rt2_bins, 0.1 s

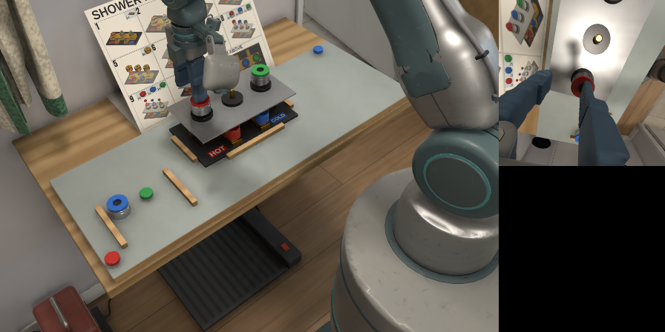R 572 112 149, 0 0 -100, -100 -3 0, 50. Camera -152 469 773, 57 -38 -73, -58 -81 -4

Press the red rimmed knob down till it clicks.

0 128 128 125 128 128 128 115
